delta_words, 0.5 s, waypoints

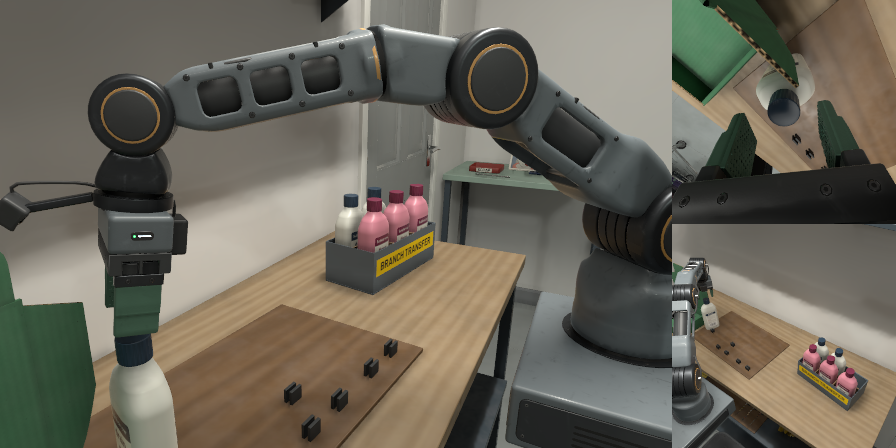R -204 215 432, -12 99 -7, -51 0 86, 60. Base. Camera 456, 0 28 96, 100 0 0

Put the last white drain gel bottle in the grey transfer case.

R left 4 down 23 near 2 ccw 1 B500500500
